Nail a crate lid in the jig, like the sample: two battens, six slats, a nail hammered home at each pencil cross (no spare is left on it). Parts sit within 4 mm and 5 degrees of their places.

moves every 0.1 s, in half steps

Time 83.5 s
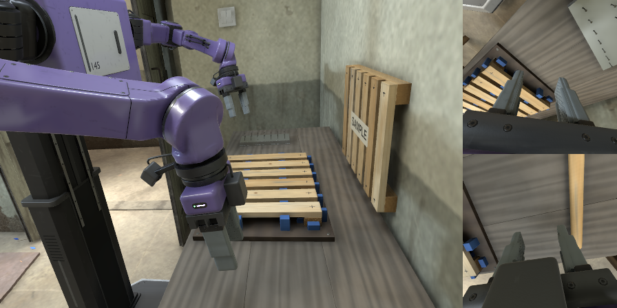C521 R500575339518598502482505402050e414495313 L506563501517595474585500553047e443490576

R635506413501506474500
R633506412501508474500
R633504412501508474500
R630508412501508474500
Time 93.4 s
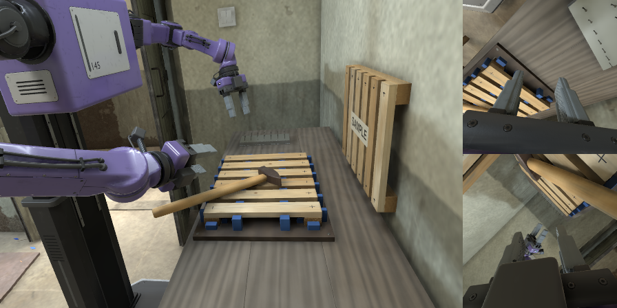C521 R483564407556524579445582514048e397511316 L506563501517595474585500553047e443490576

R470498480541530518500e452500506
R472498481541530518500e461496505
R472498481541530518500e472492502
R473500479541530518500e478490500
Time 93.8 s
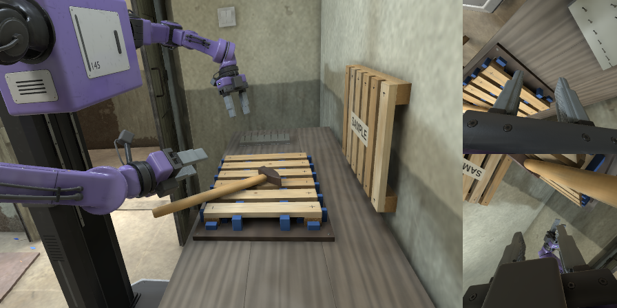C521 R479563404566514574441570540048e390510316 L506563501517595474585500553047e443490576

R473502479538530519500e486490500
R473504479540530520500e491490499
R473504479540530520500e498492499
R471506478541530518500e501494498
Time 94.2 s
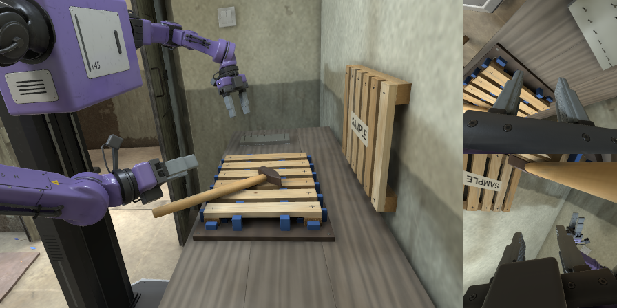C521 R474564400576506565443553563048e388508316 L506563501517595474585500553047e443490576

R473506479539530517500e501498498
R473508479539530517500e502504501
R477510480539530517500e502508501
R479512481541528518500e499514504
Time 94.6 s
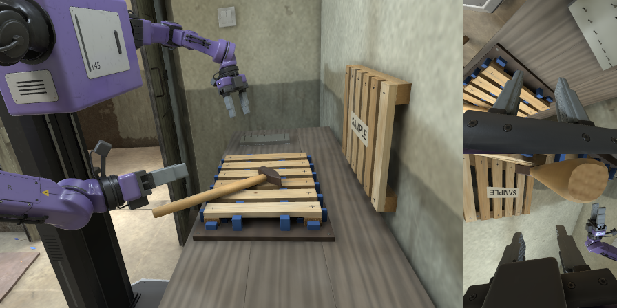C521 R470565397585501552450532581048e389508316 L506563501517595474585500553047e443490576

R487528487535526516500e494532513
R495556494527520514500
R501564498519514508500
R502550501509506504500
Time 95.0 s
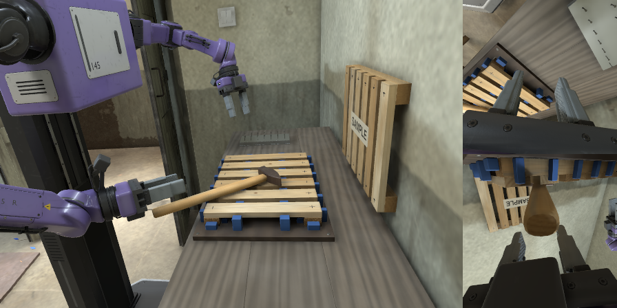C521 R469572396590500543458516589048e387515319 L506563501517595474585500553047e443490576

hold
hold
hold
hold
hold
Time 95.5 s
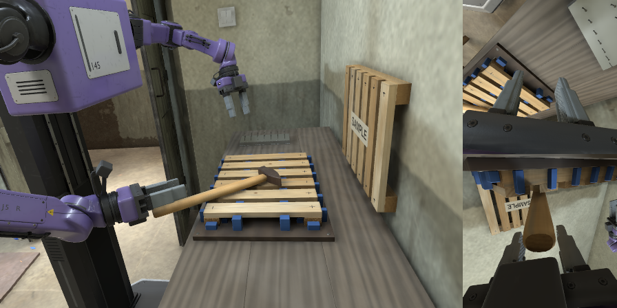C521 R469574396591500542458516589048e387518320 L506563501517595474585500553047e443490576

R503528499500500500494
R506552499
R515560503
R522546507
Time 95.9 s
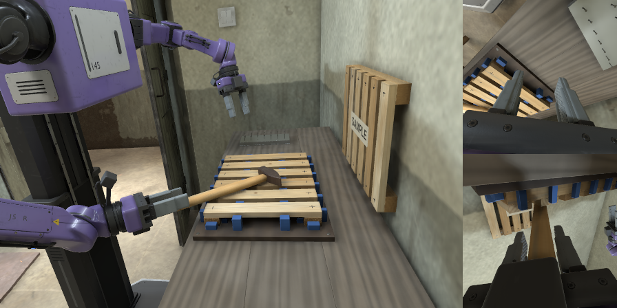C521 R471581396591500542458516589042e387522322 L506563500517595474585500553047e443490576

R519528508
hold
hold
hold
hold
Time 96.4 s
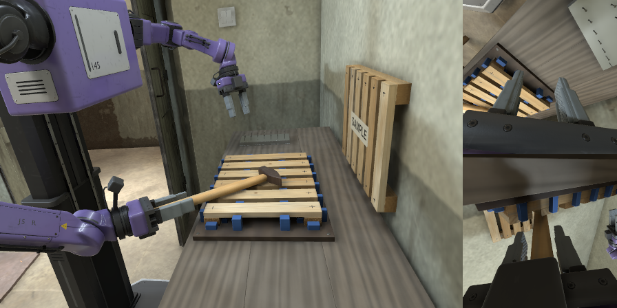C521 R472584397591500542458516589042e388526324 L506563501517595474585500553047e443490576

R500500500500500500460
R500500500500500500460
R500500500500500500460
R500500500500500500475
